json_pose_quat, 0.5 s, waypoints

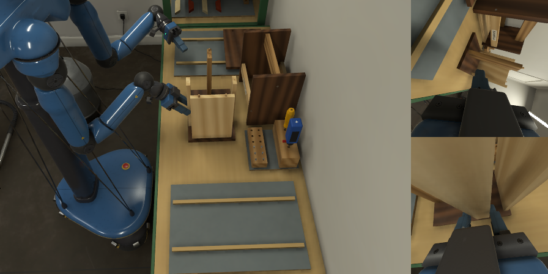R 475 -14 115, 71 3 -71, 3 -100 -1, 45. L 458 319 144, 59 -73 -35, 22 -27 94, 0. Base. Camera 527 -1026 1278, 1 59 -80, 100 -2 0
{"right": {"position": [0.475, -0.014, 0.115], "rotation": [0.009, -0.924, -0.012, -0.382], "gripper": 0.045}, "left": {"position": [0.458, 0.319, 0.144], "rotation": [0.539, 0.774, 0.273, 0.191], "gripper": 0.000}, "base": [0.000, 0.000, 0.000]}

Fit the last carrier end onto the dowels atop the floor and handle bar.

{"right": {"position": [0.474, -0.014, 0.114], "rotation": [0.008, -0.924, -0.013, -0.382], "gripper": 0.060}}
